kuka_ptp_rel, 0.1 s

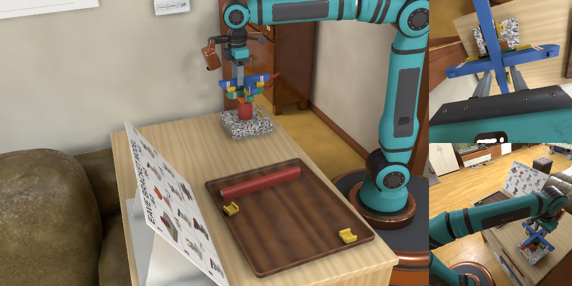R joints 20 -3 94 0 88 -17, 594 -195 192, 0 0 -100, 4 100 0, 40. Camera 1067 1052 764, -24 -82 -53, -95 32 -6

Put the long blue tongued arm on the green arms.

GRIP(44.2)
